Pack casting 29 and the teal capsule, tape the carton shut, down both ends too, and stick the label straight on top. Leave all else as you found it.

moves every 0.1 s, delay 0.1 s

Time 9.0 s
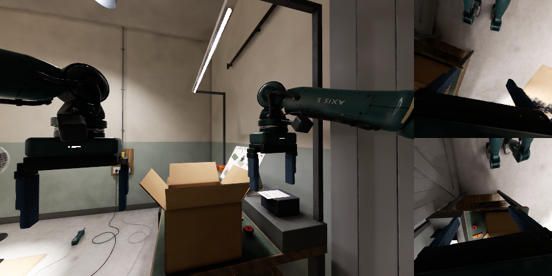C499 R540529336500600501408500460110e593501289 L448533310500600500408500460110e416493243 E477500

hold
E504509
E516533
E531567
E547600
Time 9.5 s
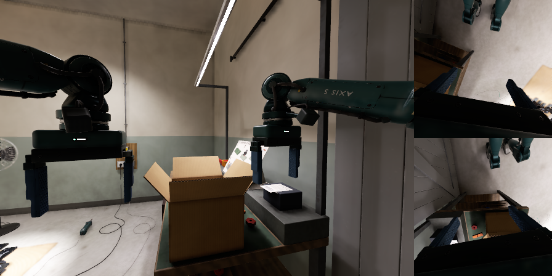C503 R544527334500600501407500463110e594500286 L450532312500600500407500463110e416491246 E478504

E557622
E562630
E557621
E546597
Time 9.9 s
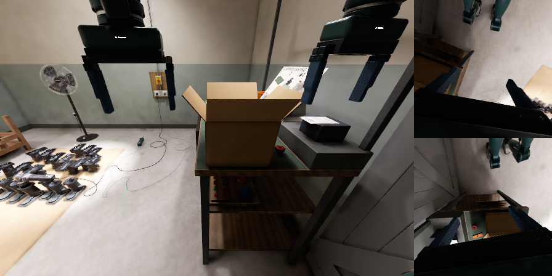C532 R567517321500600501401500486110e605489262 L471521321500600500401500486110e422481265 E492532

E529562
hold
hold
hold
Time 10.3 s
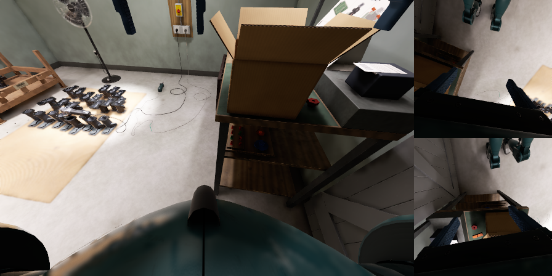C548 R579511314500600501400500499110e609483250 L483515326500600500400500499110e428475277 E499548

hold
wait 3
R500498500 L500498500
R500494500e500494500 L500494500e500494500
R500489500e500488500 L500489500e500488500
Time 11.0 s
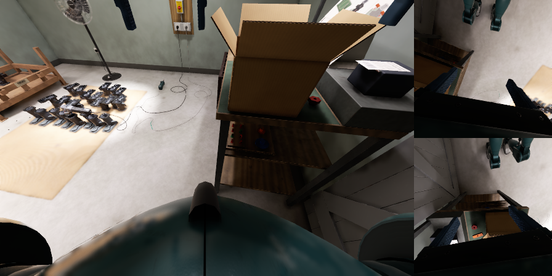C548 R579511313500600501400500499110e608483250 L483515326500600500400500499110e428475277 E499548

R500485500e501483500 L500485500e500483500
R500481500e500481500 L500481500e500481500
R500477500e499479500 L500476500e501479500
R500474500e498478501 L500474500e501479500
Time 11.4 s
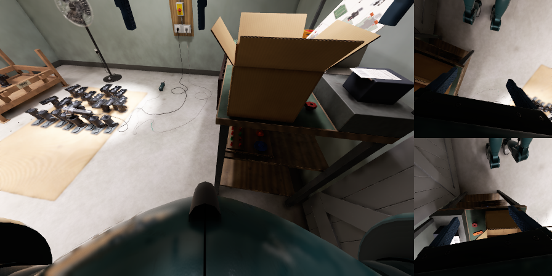C548 R579511313500600501400500499110e608484250 L483515326500600500400500499110e428476277 E499548

R500475500e499478501 L500476500e501479500
R500478500e500478500 L500479500e500479500
R500480500e500479500 L500480500e500479500
R500479500e500479500 L500479500e500479500
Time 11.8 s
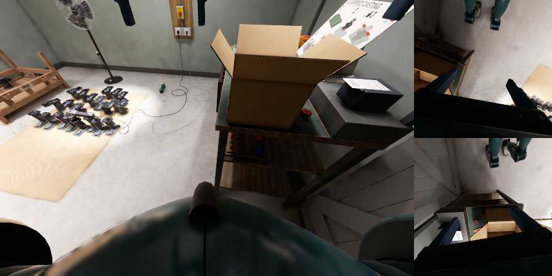C548 R579509313500600501400500499110e608483250 L483514326500600500400500499110e428475277 E499548

R500478500e500478500 L500478500e500479500
R500480500e500479500 L500480500e500479500
R500479500e500479500 L500479500e500479500
R500480500e500479500 L500479500e500479500
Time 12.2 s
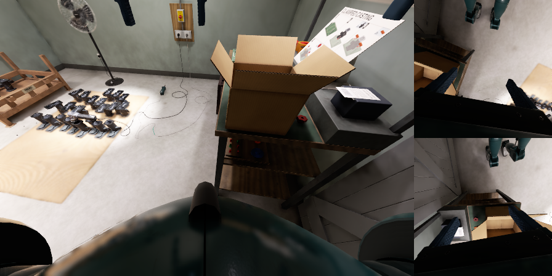C548 R579509313500600501400500499110e608484250 L483514326500600500400500499110e428476277 E499548

R500479500e500479500 L500479500e500479500
R500480500e500479500 L500480500e500479500
R500479500e500479500 L500479500e500479500
R500479500e500479500 L500479500e500479500
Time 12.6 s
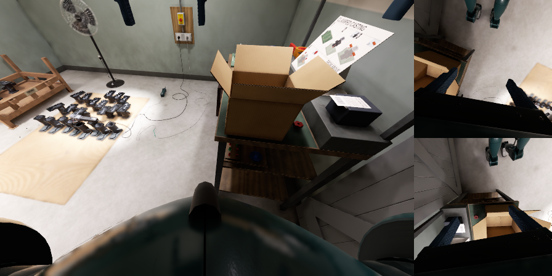C548 R579509313500600501400500499110e608482250 L483514326500600500400500499110e428475277 E499548

R500478500e500479500 L500479500e500479500
R500481500e501480500 L500481500e499479500
R500479500e500479500 L500479500e500479500
R500479500e500479500 L500478500e500479500
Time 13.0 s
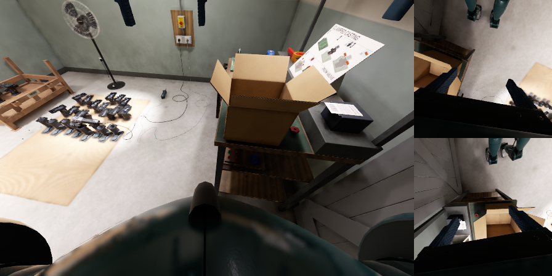C548 R579509313500600501400500499110e608484250 L483514326500600500400500499110e428476277 E499548

R500480500e500479500 L500480500e500479500
R500479500e500479500 L500479500e500479500
R500479500e500479500 L500479500e500479500
R500479500e500479500 L500479500e500479500
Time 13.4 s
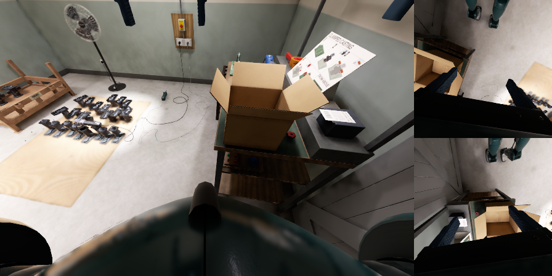C548 R579509313500600501400500499110e608483250 L483513326500600500400500499110e428475277 E499548

R500480500e500479500 L500480500e500479500
R500481500e501480500 L500482500e499479500
R500486500e503481500 L500486500e498480500
R500490500e502487500 L500490500e498486500
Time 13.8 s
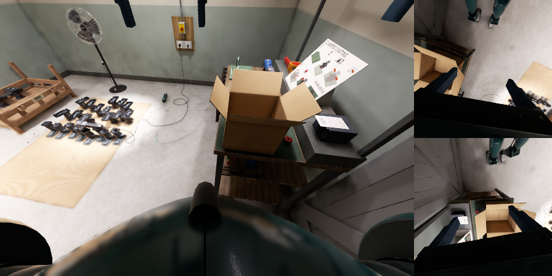C548 R579511313500600501400500499110e608483250 L483515326500600500400500499110e428475277 E499548

Re501494500 L500495500e499494500
hold
hold
R500499500
L500499500 B501501498
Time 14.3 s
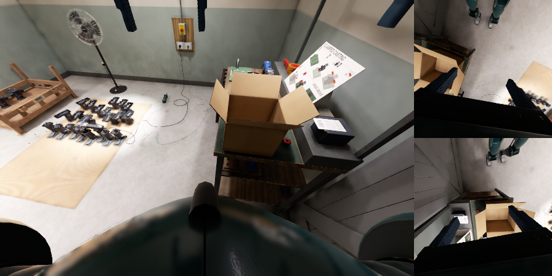C548 R579511313500600501400500499110e609483250 L483516326500600500400500499110e428475277 E499548

B502503496
B503506493
B503508491
B504510488
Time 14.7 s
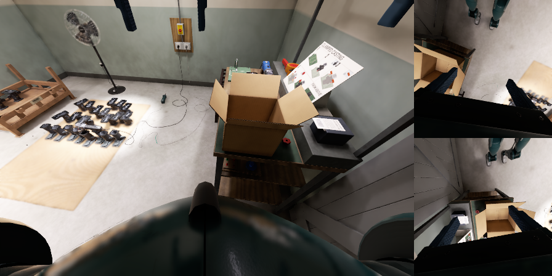C548 R579511313500600501400500499110e609483250 L483515326500600500400500499110e428475277 E499548

B506511485
B507513483
B508515481
B509517478
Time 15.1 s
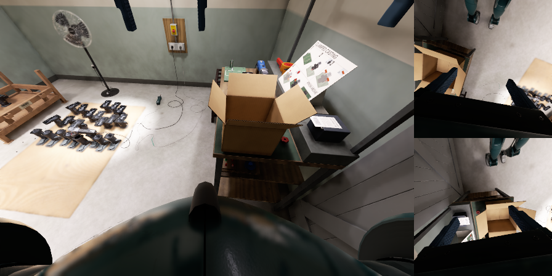C548 R579511313500600501400500499110e609483250 L483515326500600500400500499110e428475276 E499548

B510519475
B511521473
B511523471
B512524469
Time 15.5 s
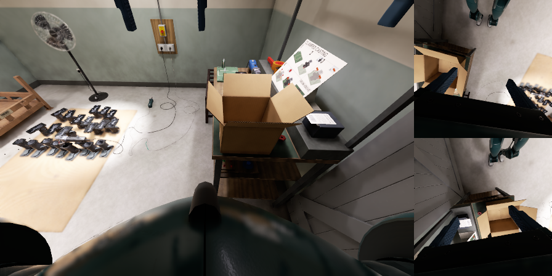C548 R579511313500600501400500499110e609483250 L483515326500600500400500499110e428475277 E499548

B513525467
B515527465
B515529464
B516530461
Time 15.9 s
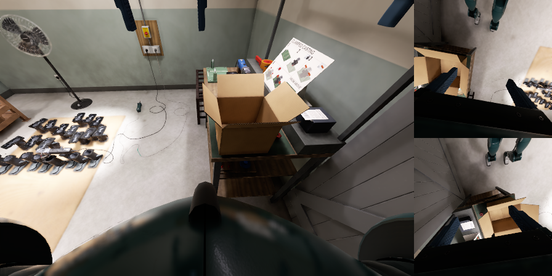C548 R579511313500600501400500499110e610483251 L483515326500600500400500499110e429475275 E499548

B517532459
B518533457
B519534456
B519534455
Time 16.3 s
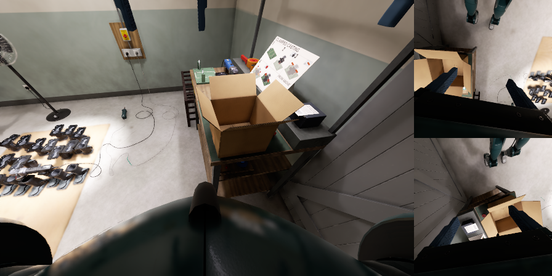C548 R579511313500600501400500499110e609483250 L483515326500600500400500499110e428475277 E499548

B519536453
B519537453
B521538451
B521538450
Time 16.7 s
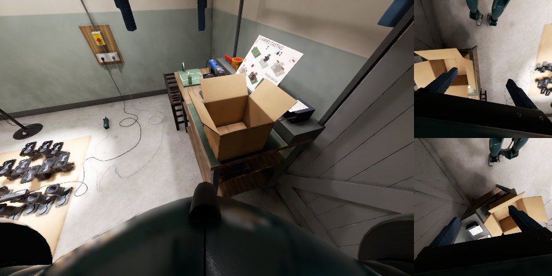C548 R579511313500600501400500499110e609483250 L483515326500600500400500499110e428475277 E499548

B522539449
B522540448
B522540449
B522540448
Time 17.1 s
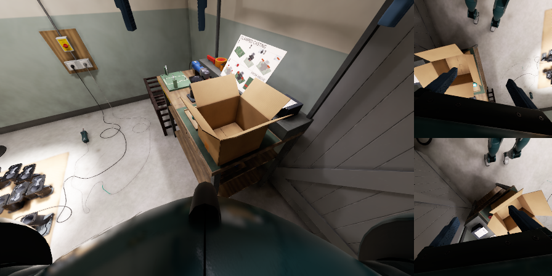C548 R579511313500600501400500499110e609483250 L483515326500600500400500499110e428475277 E499548

B522540447
B522540447
B522541447
B522541447
